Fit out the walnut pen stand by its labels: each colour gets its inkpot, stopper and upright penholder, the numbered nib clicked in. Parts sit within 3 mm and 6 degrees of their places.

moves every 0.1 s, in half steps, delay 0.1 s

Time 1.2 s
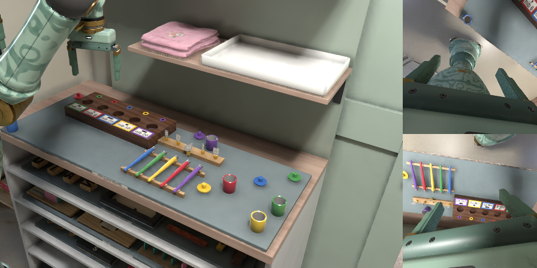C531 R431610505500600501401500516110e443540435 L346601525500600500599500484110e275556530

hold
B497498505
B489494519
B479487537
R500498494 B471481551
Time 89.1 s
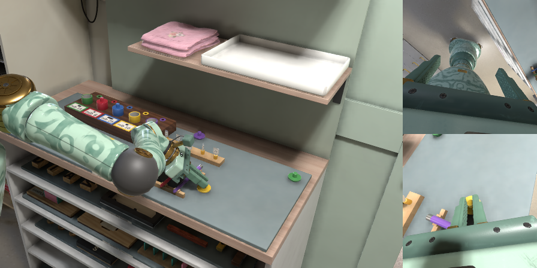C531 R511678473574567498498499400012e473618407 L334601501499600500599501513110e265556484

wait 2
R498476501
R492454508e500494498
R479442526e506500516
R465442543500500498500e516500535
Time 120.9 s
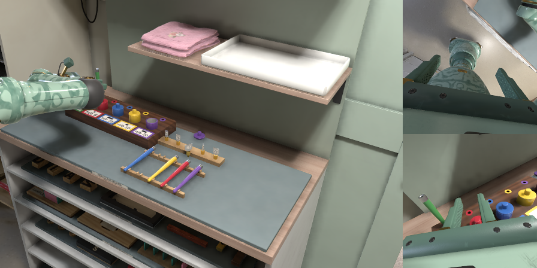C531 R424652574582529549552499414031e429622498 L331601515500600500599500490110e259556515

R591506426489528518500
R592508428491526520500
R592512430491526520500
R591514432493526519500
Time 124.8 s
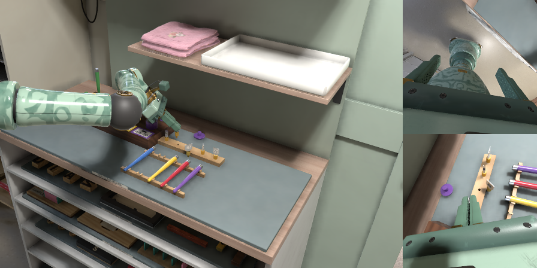C531 R487662529571570497497499400003e457612460 L331601515499600500599501490110e259556515

R423460534501476486500
R411468542502470482500
R406472545502468482500e488506532
R404474546504466483500e484506537
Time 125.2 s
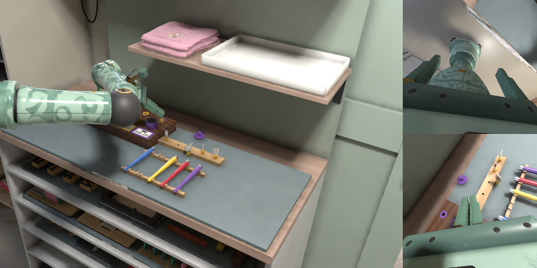C531 R468654538578561515519500402003e456613465 L331601515499600500599501490110e259556515

R403472548504466484500
R401472549505466487500
R400472553505466489500
R403472556504464493500
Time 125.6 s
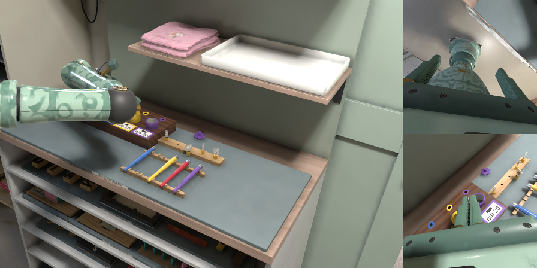C531 R447648549577552536543500410003e451616475 L331601515499600500599501490110e259556515

R406472561503466497500
R411470568499466504500
R417470574494468509500
R423472578488470514500
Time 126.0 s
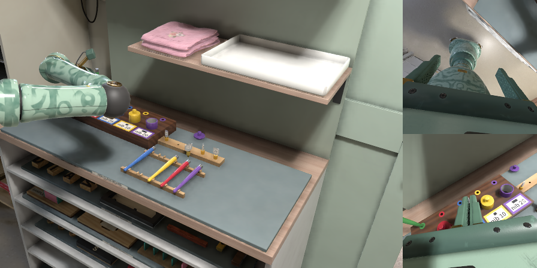C531 R428642564566553553563499423003e444616485 L331601515499600500599501490110e259556515

R427472578486470515500
R429472577486470515500
R432474574486472513500
R438476567487476511500
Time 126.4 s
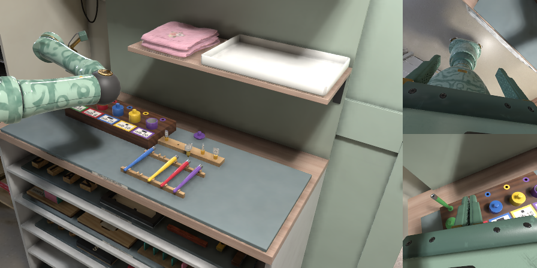C531 R415638578550564559577499436003e435612496 L331601515499600500599501490110e259556515

R444480560487478509500
R460482546492484508500
R474488529495488505500
R488494514
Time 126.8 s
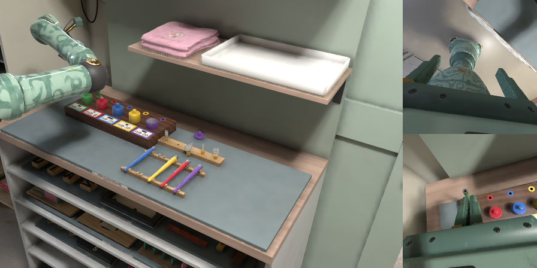C531 R404634590537571559585500447003e427609503 L331601515499600500599501490110e259556515

hold
hold
hold
hold
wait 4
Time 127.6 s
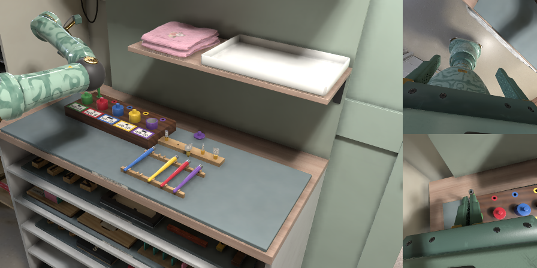C531 R403634591536572560586500449003e427609503 L331601515500600500599501490110e259556515

R513500516
R523502533
R527502542
R525502539500500500500
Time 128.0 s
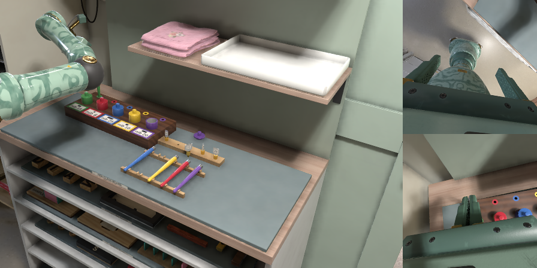C531 R407634597536572559586500448003e424609504 L331601515499600500599501490110e259556515

R515504524
R504508509
R500512500
R499512498
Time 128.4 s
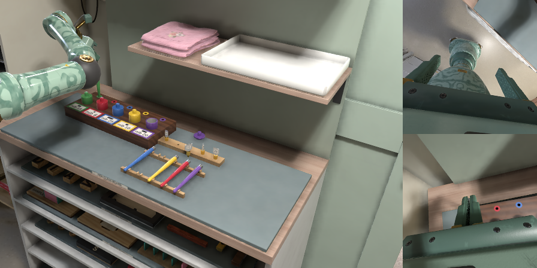C531 R409636600536572559586500448003e423609505 L331601515500600500599501490110e259556515

R500512498
R500510500
hold
R499500498
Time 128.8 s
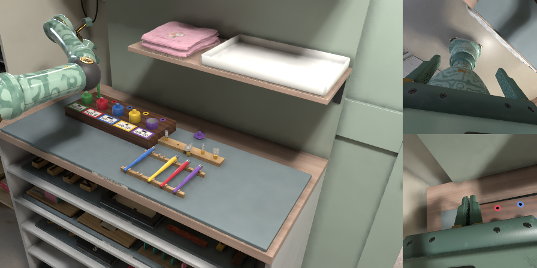C531 R409638600536572559586500448003e423610505 L331601515500600500599501490110e259556515

hold
hold
R500502500
R500504500
R500510500498500501500
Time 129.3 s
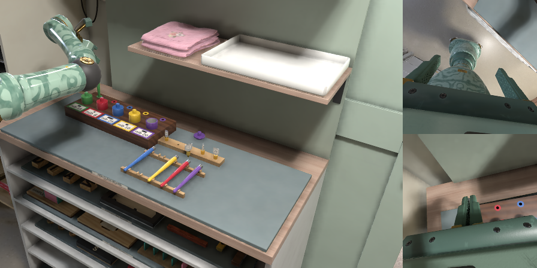C531 R409639600536572559586500448003e423610505 L331601515500600500599501490110e259556515

R500516500
R502526500496500501500
R504538501493500502500
R504544501491500502500
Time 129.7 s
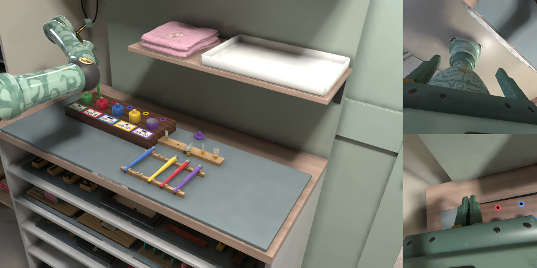C531 R409639600536572559586500448003e423611505 L330601514500600501599500490110e259556515

R503550503
R505552503
R505552503489500503500
hold
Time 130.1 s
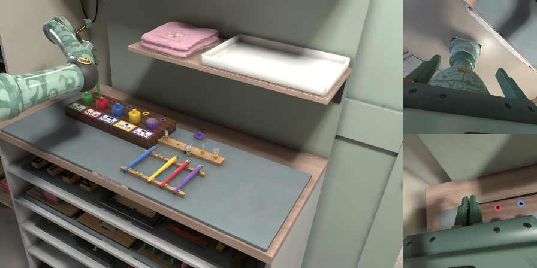C531 R409639600536572559586500448003e422611505 L330601514500600501599500490110e259556515

hold
R503536503493500502500
R503522503496500501500
R501510502498500501500e505494497
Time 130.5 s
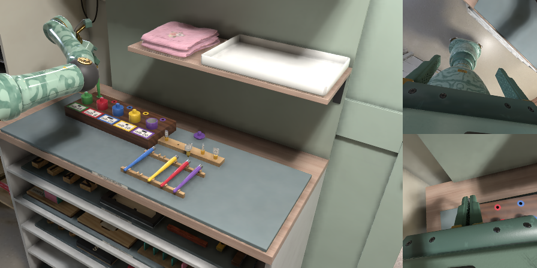C531 R409639600536572559586500448003e422611505 L330601514500600501599500490110e259556515

R500500500500500502500
R500492498
R500486500
R500486500
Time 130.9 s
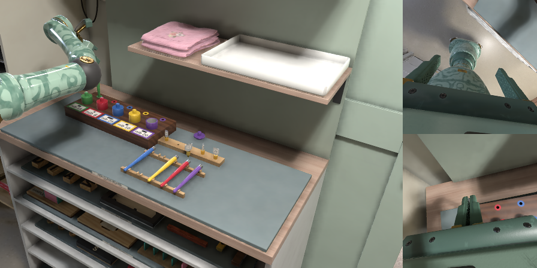C531 R409638600536572559586500448003e423609505 L331601515500600500599501490110e259556515

hold
hold
hold
R500506498
R500514498
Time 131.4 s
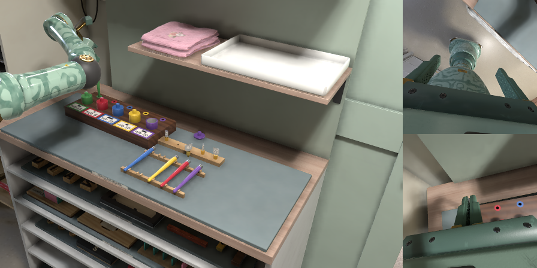C531 R409637600536572559586500448003e423609505 L331601515499600500599501490110e259556515

hold
hold
hold
R499500498500500498527
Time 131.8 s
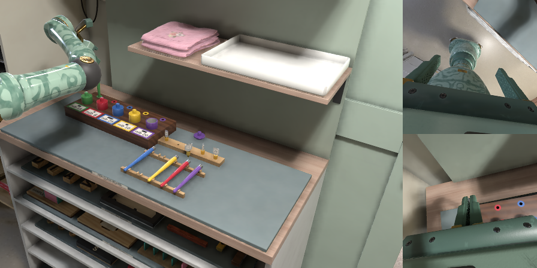C531 R409639600536572559586500448003e423610505 L331601515500600500599501490110e259556515

hold
hold
hold
hold
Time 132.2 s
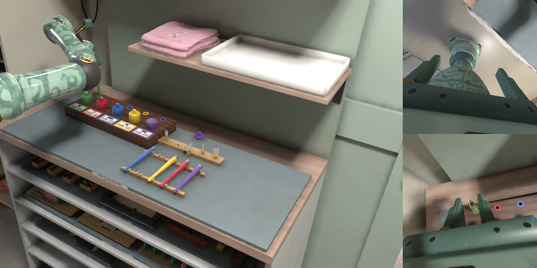C531 R409639600536572559586499448030e423610505 L331601515500600500599501490110e259556515

hold
R500494500
R500478500
R501460496
R509460480
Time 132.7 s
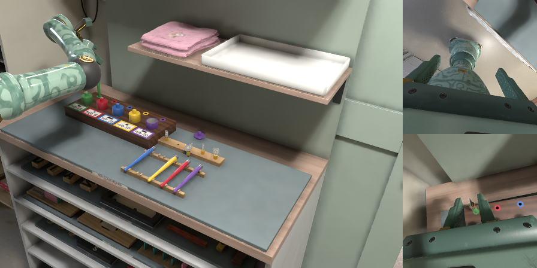C531 R409635600536572559586499448030e423608505 L331601515500600500599501490110e259556515

R520470462500498502500
R533488442
R540504430500498502500
R545514420498498501500
